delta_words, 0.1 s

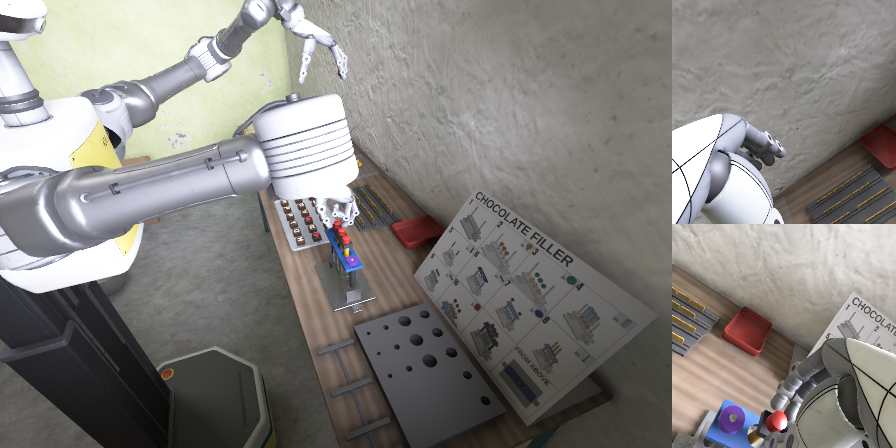R -19 505 681, 0 100 0, 98 0 21, 21, tips 16 32 134, 26 70 135, 7 68 135, -11 47 60. L -47 225 990, 0 100 0, -94 0 -33, 104, tips 9 10 133, 25 -112 135, 6 -113 135, -11 -113 131. Base. Camera 697, -2 60 80, 100 4 0

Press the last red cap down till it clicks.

R right 0 open 2t500499500i500499500m500501500r500497507 B500500500
